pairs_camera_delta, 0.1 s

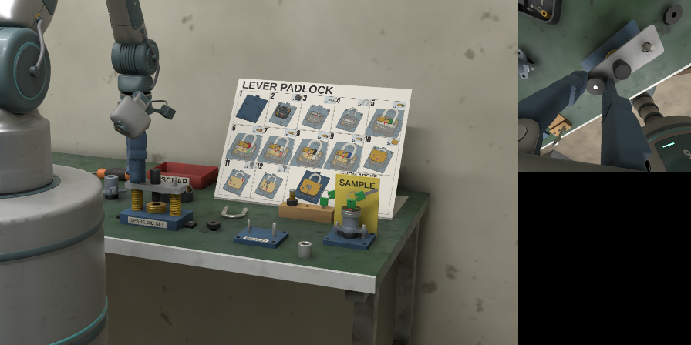R -255 7 1655, -2 97 25, 27 24 -93, 28. Base. Camera 518, 1 -97 -25

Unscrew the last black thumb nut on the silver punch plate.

position x=+8 y=-2 z=+4 rotation rx=+0.4 ry=-29.1 rz=-8.1 grip=-5
